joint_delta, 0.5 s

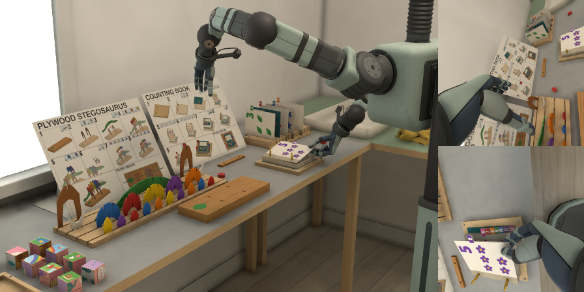R joints 72 41 75 111 31 40 89, 498 -70 62, 72 63 -29, -9 -33 -94, 2, tips 12 32 104, 20 47 105, 6 46 104, -9 36 46. L joints 148 61 36 92 50 -22 -79, 530 372 325, 0 1 -100, -91 41 1, 81, tips 13 10 103, 18 -89 104, 3 -89 105, -11 -90 102. Torso joints 748. Base. Camera -914 1408 694, 76 -57 -30, -60 -80 0

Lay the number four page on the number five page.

R531474537460686403630499t500500500i500500500m500499500r500500500 L502501500503501501501500 B500500500
